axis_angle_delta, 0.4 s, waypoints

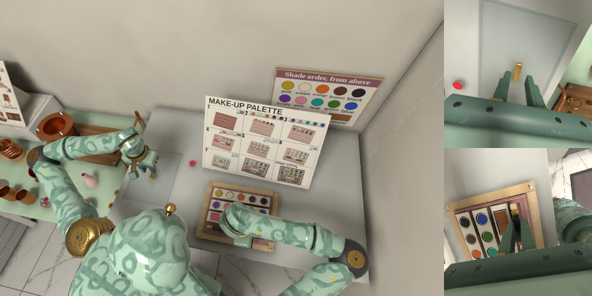R 394 -138 50, 17 -19 -97, -94 -32 -11, 12. L 410 307 66, 0 0 -100, -32 95 0, 28. Base. Camera 192 -190 935, 43 29 -86, 49 -87 -5

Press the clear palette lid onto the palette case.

right position: -0.1 0.1 -0.5; rotation: -0.13 -0.04 -0.99 0.5; gripper: 0.7
left position: 0.2 0.0 -0.8
base: 0.0 0.0 0.0
